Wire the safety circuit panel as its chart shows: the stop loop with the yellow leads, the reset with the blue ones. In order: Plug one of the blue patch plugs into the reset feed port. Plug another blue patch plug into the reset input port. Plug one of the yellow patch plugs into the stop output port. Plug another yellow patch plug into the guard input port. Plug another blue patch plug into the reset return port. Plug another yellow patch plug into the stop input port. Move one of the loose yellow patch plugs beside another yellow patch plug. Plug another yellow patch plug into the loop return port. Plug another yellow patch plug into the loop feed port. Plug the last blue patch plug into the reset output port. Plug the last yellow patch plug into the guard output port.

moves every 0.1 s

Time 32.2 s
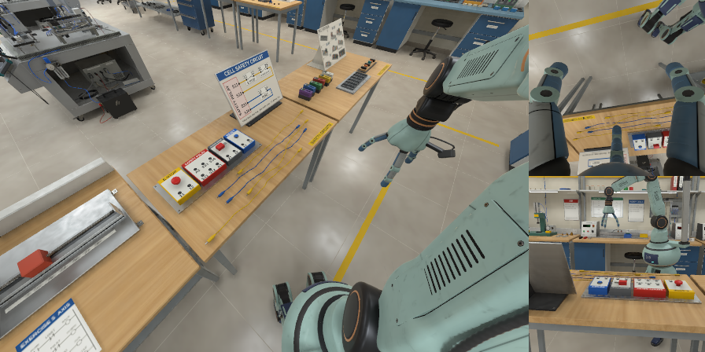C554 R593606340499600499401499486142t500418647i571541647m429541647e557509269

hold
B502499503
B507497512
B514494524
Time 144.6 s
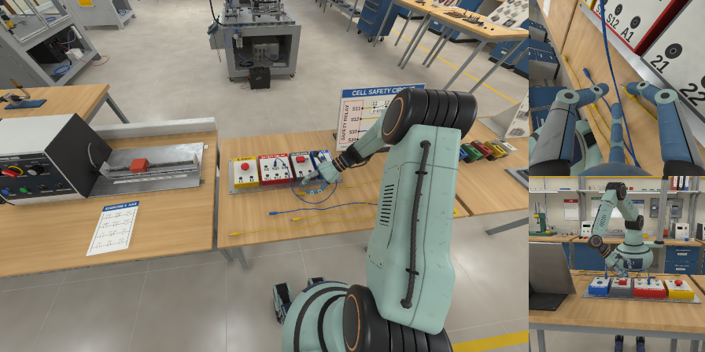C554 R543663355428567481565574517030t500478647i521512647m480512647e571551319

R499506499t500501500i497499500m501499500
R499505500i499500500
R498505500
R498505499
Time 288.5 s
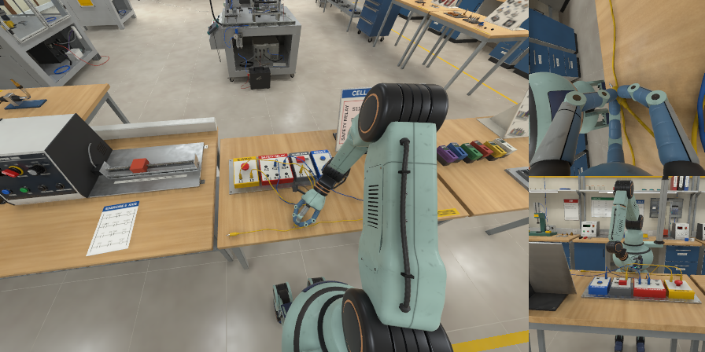C554 R533671317449567446546574549005t500492643i511503644m488502645e558548320

R500487500
R500491500i489497495m511498494
hold
hold
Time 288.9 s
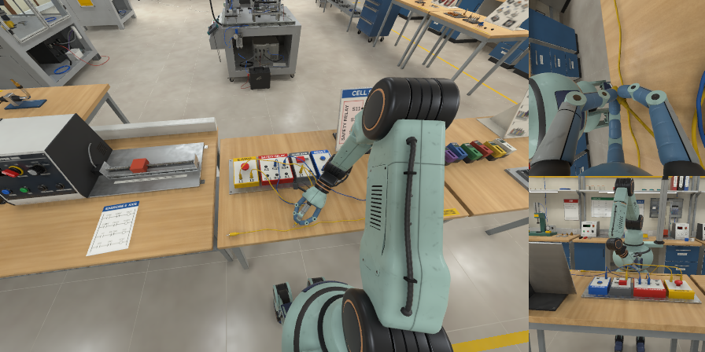C554 R533667317449567446546574549005t500492643i512503645m489502644e558545318

hold
R494498493500501500500m511498495
R486495484500502500500
R479493477501502500500
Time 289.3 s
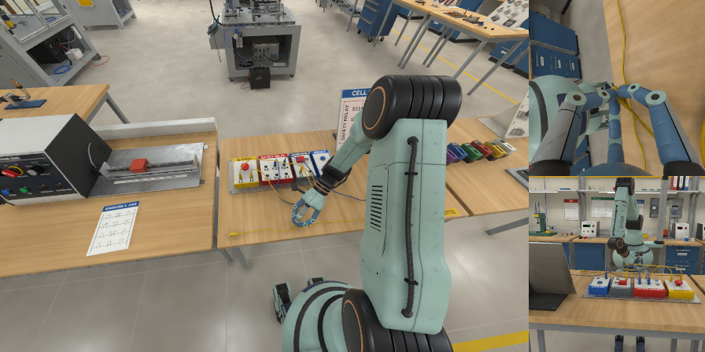C554 R530666314448567447547574548005t500492643i512503645m489502644e557543316

R475493473501503499500
R472492471501503499500
R470492472501503500500
R468493476500504500500i489497494
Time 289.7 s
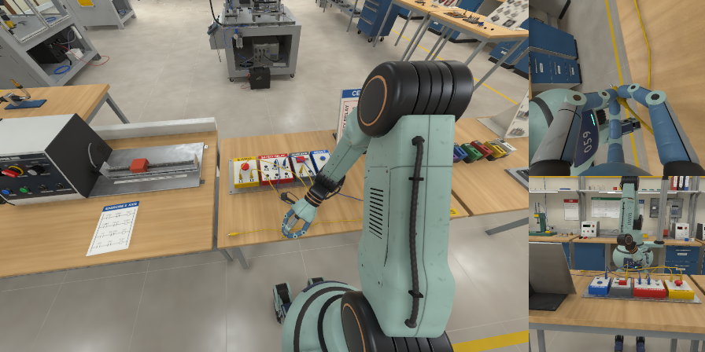C554 R518663302447569450549573548005t500492643i511503645m489502644e550536311

R466494478500504500500
R464494483500504500500
R463495488500505500500
R462497492500505500500
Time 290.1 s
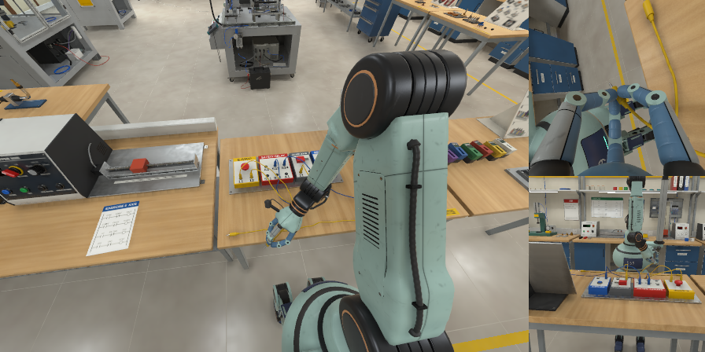C554 R502660294445569453553572544005t500492643i511503644m488502644e541532306

R462499495500505500500
R462499499500505501500
R462499502501505501500
R463500505501506501500
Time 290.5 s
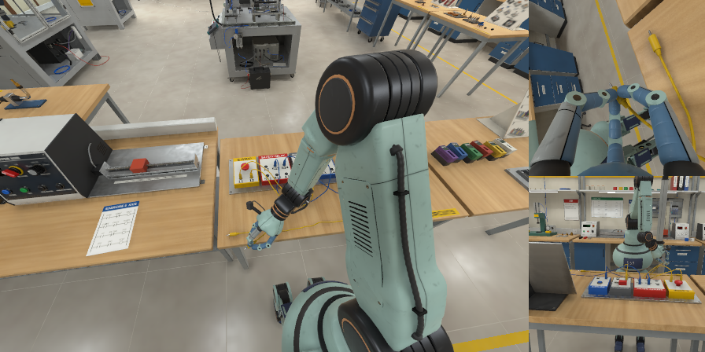C554 R486660293442569457556572541005t500492643i511503644m488502644e531531304

R464500507500506501500
R467501513500507501500
R471503519500508501500
R480504525500509501500
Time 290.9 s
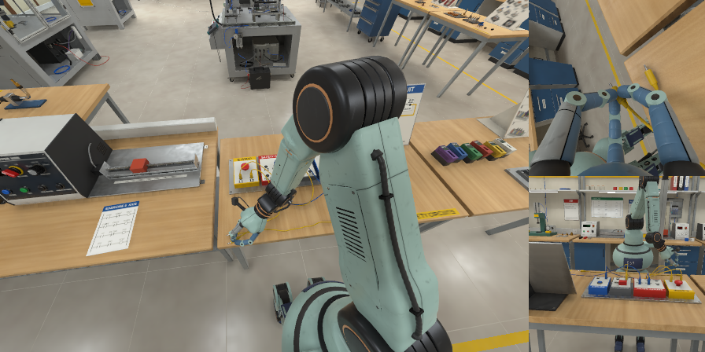C554 R472661298438569463560572535005t500492643i511503644m488502644e524533303

R486505529499509502500
R491506532499509502500
R495506531500509501500
R496507530500509501500
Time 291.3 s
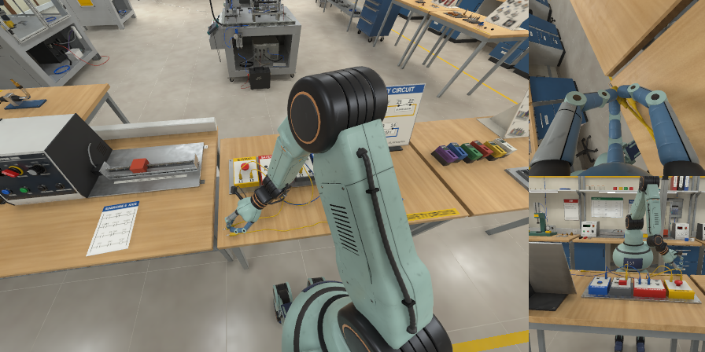C554 R467663311432568471562574526005t500492643i511503644m488502644e524538307

R496509528500508501500
R497514522500506501500
R498519515
R499520507501502500500
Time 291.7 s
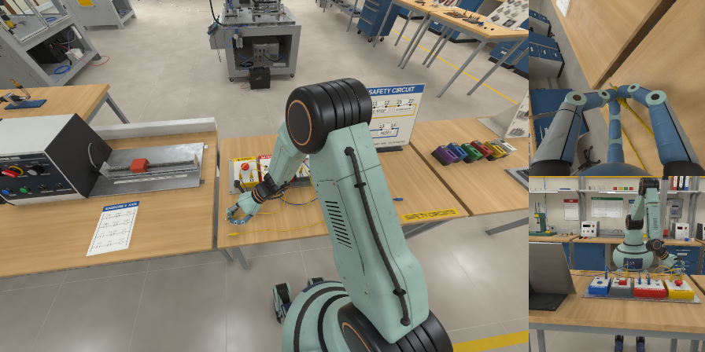C554 R465669321429567476563575520005t500492643i511503644m488502644e523545313

R500517502t500501500i491498496m509499496
R500509500i497499499m503499499
Rt500499500i501501500m499501500
R500499500t500497500i503502500m497502500
